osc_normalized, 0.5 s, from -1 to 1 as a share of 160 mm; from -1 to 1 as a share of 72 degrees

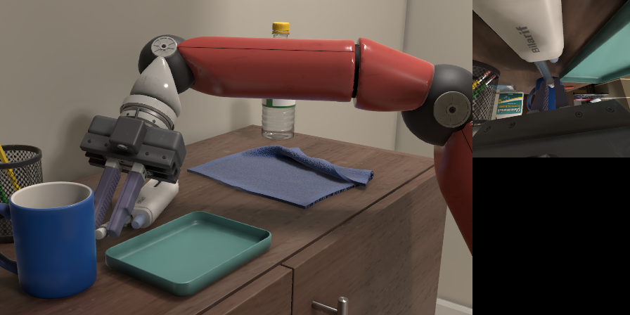R 467 400 37, -21 70 -69, -91 -40 -13, 13. Camera -38 821 306, 58 -76 -29, -79 -61 1

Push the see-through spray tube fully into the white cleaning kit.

[0.009, -0.012, -0.022, 0.000, 0.000, 0.000, 0.99]
